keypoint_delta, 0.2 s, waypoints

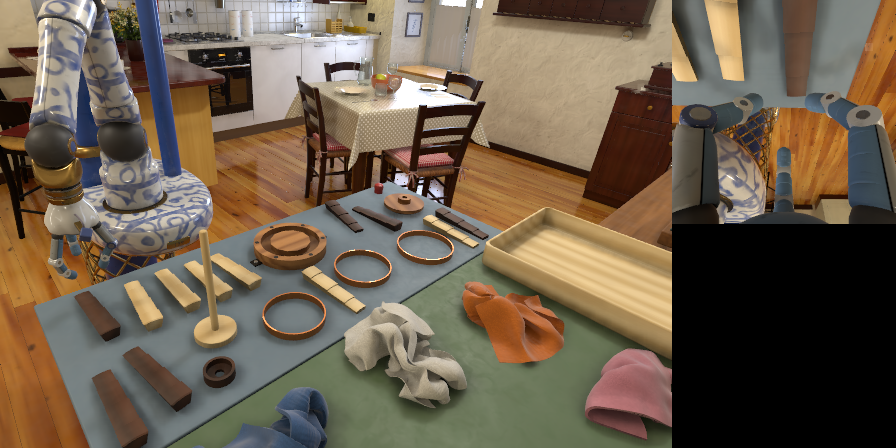R -489 512 718, -3 100 3, -97 -2 -22, 66, tips 0 -32 147, 28 16 147, -50 29 147. Base. Camera 598, 2 49 87, 100 -4 0

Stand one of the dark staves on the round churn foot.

R500500500501500501501500501t500500500i500500499m500500500 B519488502
